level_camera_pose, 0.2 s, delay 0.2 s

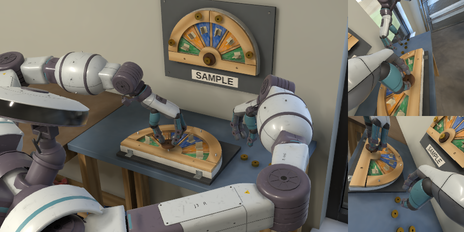R 203 825 1339, -1 100 2, -48 -2 88, 32, tips 22 32 154, 33 84 155, 9 84 154. L -60 819 1347, 2 100 -1, -100 2 2, 21, tips 19 -37 153, 35 -79 156, 9 -78 152. Camera 1755, -2 48 88, 100 5 0
R551706585499600502452498588032t500500500i500500500m500500500 L485705587502600499400502502021t500500500i500500500m500500500

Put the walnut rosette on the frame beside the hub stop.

L485706587504600500400504502006t503488497i498511497
